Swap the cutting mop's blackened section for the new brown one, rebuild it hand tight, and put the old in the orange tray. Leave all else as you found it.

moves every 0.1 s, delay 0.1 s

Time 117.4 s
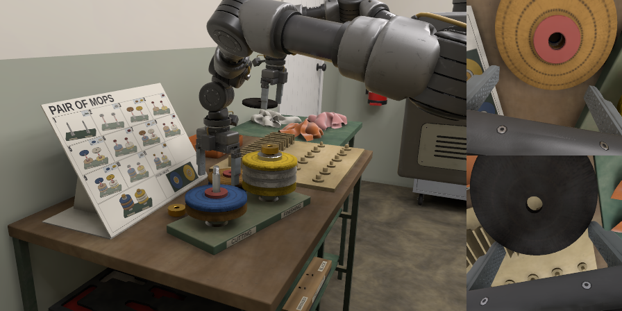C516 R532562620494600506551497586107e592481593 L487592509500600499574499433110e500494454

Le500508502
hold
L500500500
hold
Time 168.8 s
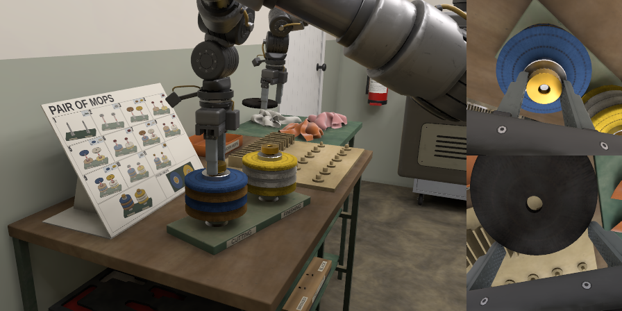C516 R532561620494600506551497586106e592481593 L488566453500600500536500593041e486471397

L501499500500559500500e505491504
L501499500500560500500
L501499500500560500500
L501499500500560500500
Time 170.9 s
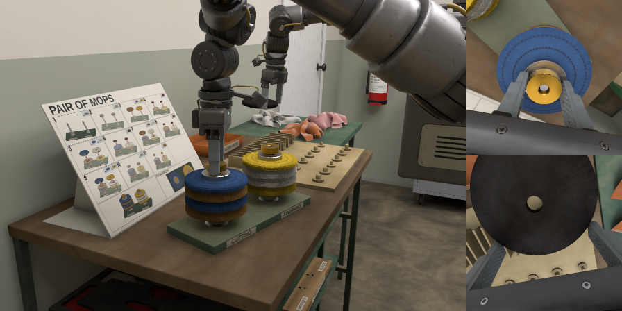C516 R532561620494600506551497586106e592481593 L488566453500600500487500401041e489465399

hold
hold
L500497500
L500492500
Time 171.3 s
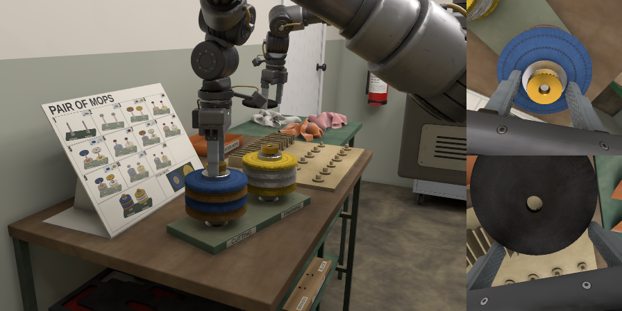C516 R532561620494600506551497586106e592481593 L488566453500600500486500401058e489465399

L500487500
L500483500
L505481496
L514479490
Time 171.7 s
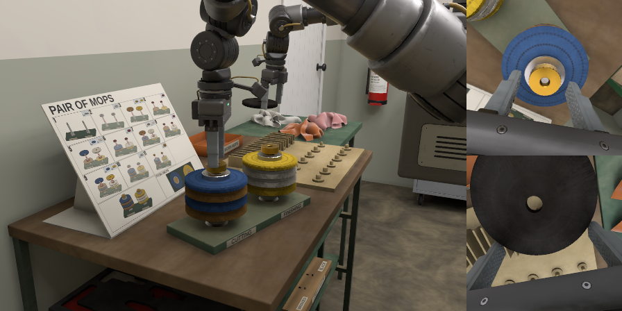C516 R532561620494600506551497586106e592481593 L488561453500600500486500401058e490463398

L521477485e513480483
L524475483
L523477484
L519481487
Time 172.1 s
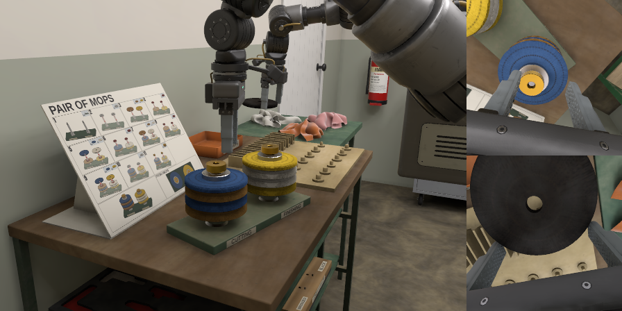C516 R532561620494600506551497586106e592481593 L496552448500600500486500401058e495456392

L513488491
L506495496
hold
hold
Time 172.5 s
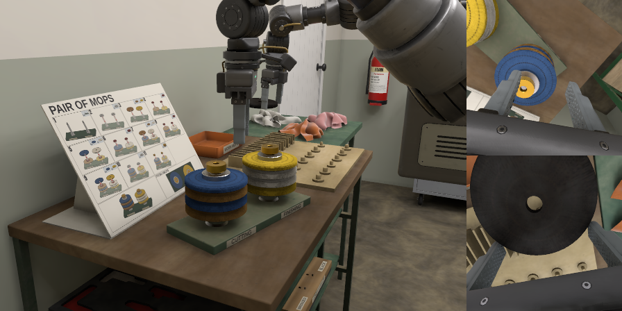C516 R532561620494600506551497586106e592481593 L500547444500600500486500401058e498452387

B500500501
B500500510
B500500525
R498499498 L500500498 B500500544
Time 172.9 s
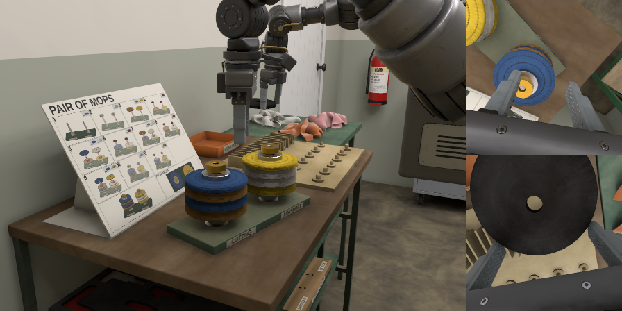C516 R529562619494600506550498587106e591481593 L500547443500600500487500401058e499452386

B500500557
L499500496 B500500566
R499499498 B500500569
B500500566
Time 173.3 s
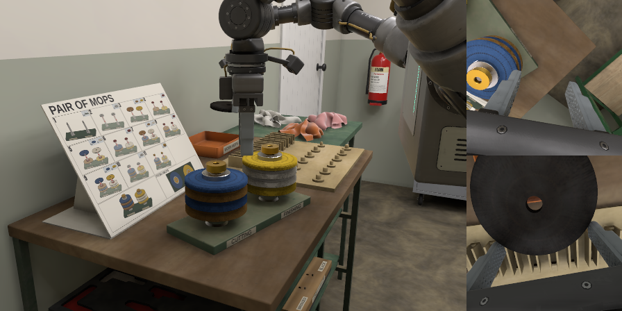C516 R500561601493600505535497594106e568481587 L502547423500600500504500400058e509452369

B500500556
B500500542
R501500502 B500500525
R502500503 L500500502
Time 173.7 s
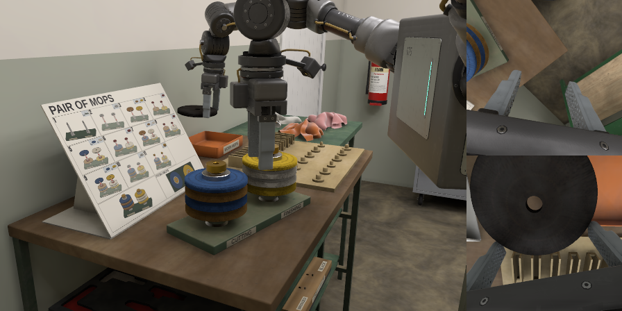C516 R478561582493600504520497598106e545481577 L507547406500600500519500402058e523452352

L500500503
hold
hold
R500499499
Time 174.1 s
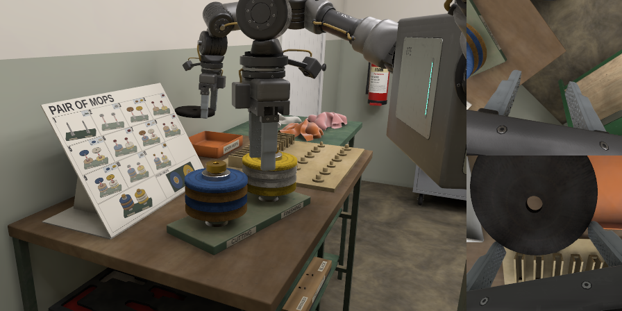C516 R478562582493600504520498598106e544481576 L507547406500600500520500402058e524452351

hold
hold
hold
R503506508500502500500
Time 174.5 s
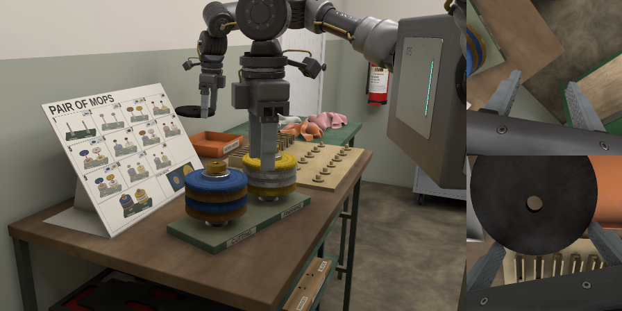C516 R478561582493600504520497598106e544481576 L507548406500600500520500402058e524452351

R505513516500505501500
R508521526500507501500
R509525532499509501500
R511529536499510501500
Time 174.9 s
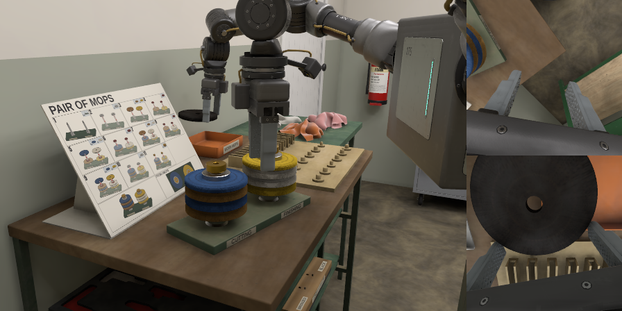C516 R480567589492600504526498596106e545484579 L507548406500600500520500402058e524452351

R511530537500510502500e509527517
R511529536500510502500e507525514
R511528535500510501500e506525511
R509523529500508501500e504522508
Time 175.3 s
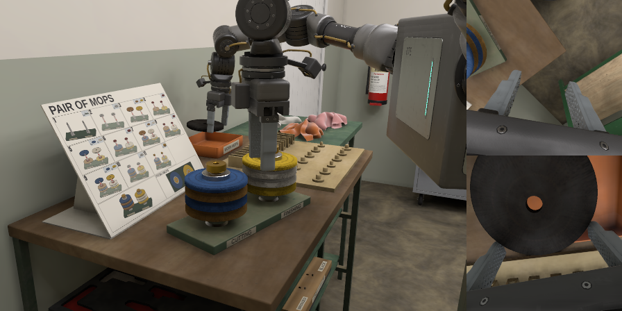C516 R485579603492600504540499592106e548494585 L507547406500600500520500402058e524452351

R507518522500506501500
R504510512
R501503504
hold
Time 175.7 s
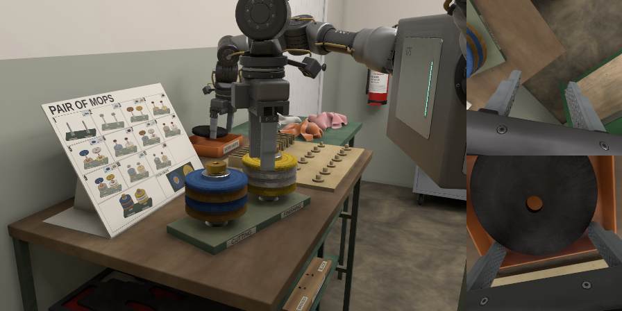C516 R487586611491599505546500589106e550500587 L507547406500600500520500402058e524452351

hold
hold
R501508499
R502517498
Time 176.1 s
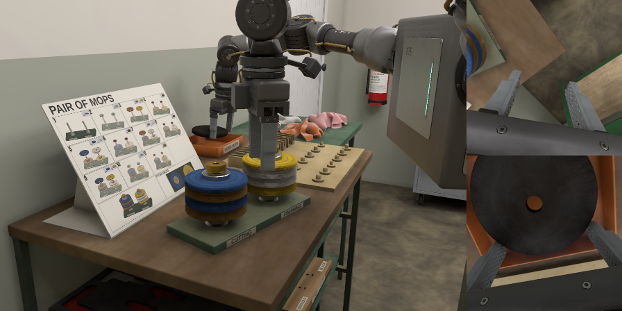C516 R487586611491599505546500589106e549500587 L507547406500600500520500402058e524452351

R503524499
R501524500
R501520500
R500513499
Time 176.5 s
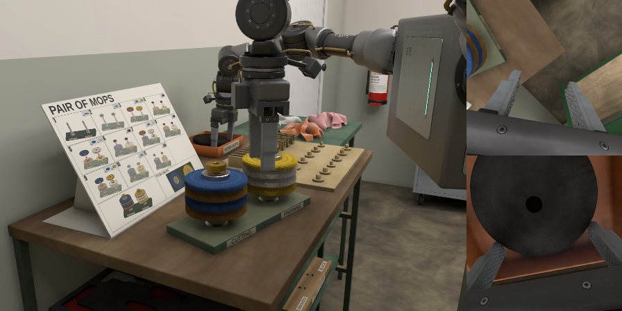C516 R488595610491600505546500589106e549505588 L507547406500600500520500402058e524452351

R500506499
hold
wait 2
R500499500500500500514
hold
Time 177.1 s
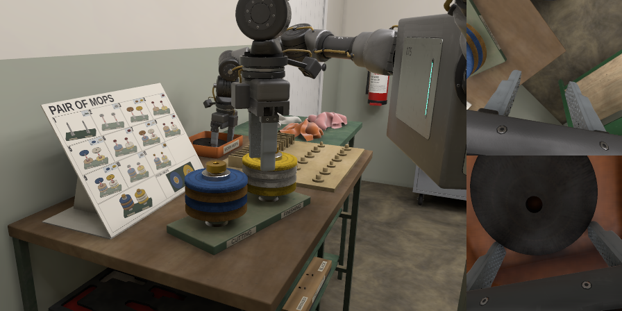C516 R488597610491599505546500589106e549507588 L507547406500600500520500402058e524452351

R502499499
R505499497
R507494497
R505485498
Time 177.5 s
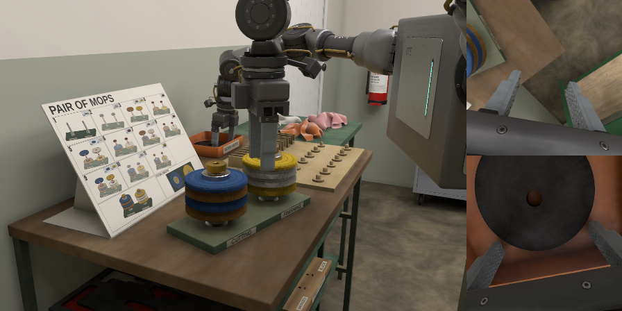C516 R489597610491599505546500589110e550507588 L507548406500600500520500402058e524452351

R503471499
R502459498
R508454493
R517456486
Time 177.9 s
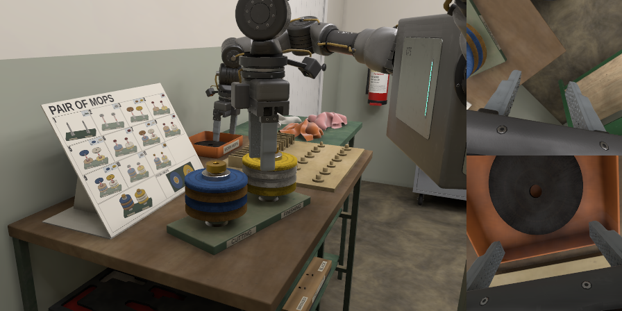C516 R490587609491599505546500589110e553501590 L507547406500600500520500402058e524452351

R525461480
R529466477e532480513
R528472477e529481510
R524478480e524484507
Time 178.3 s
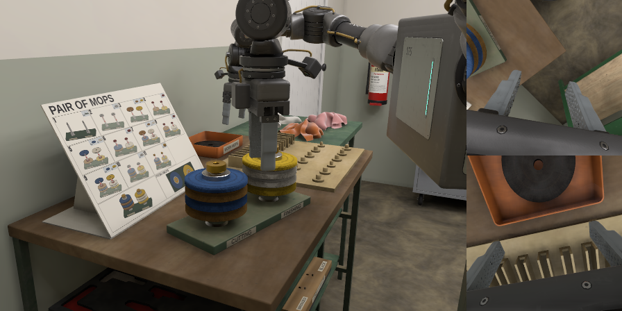C516 R500570601490599505546500589110e564493595 L507547406500600500520500402058e524452351

R516486486
R508493493
hold
hold
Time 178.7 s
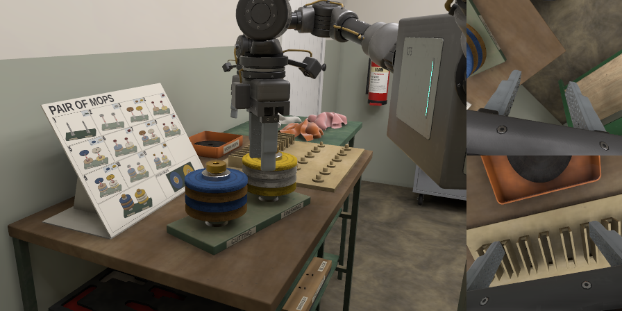C516 R505565596491599505546500589110e571488597 L507547406500600500520500402058e524452351

R500500500500500500500
hold
hold
R500500500
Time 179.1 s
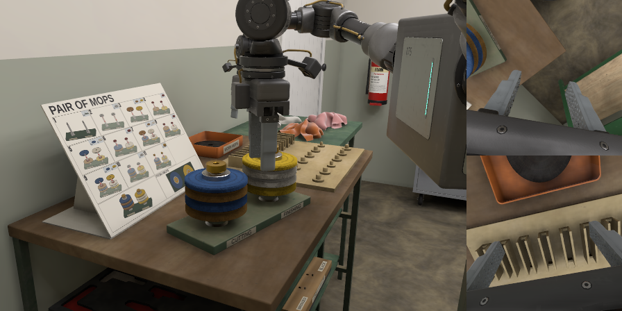C516 R505565596491599505546500589110e571488597 L507547406500600500520500402058e524452351

hold
hold
hold
hold
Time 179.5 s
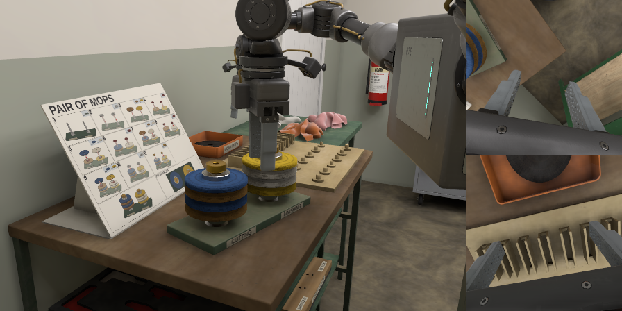C516 R505565597491599505546500589110e571488597 L507547406500600500520500402058e524452351

hold
hold
hold
hold
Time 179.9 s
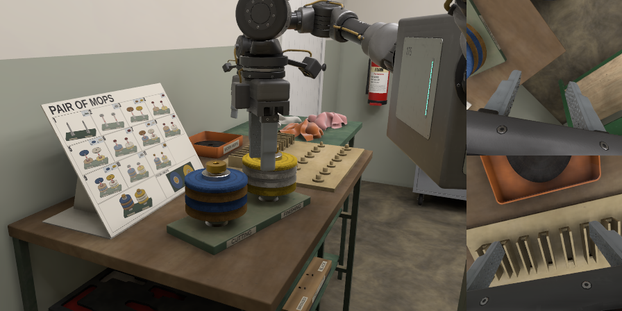C516 R505565596491599505546500589110e571488597 L507547406500600500520500402058e524452351

done
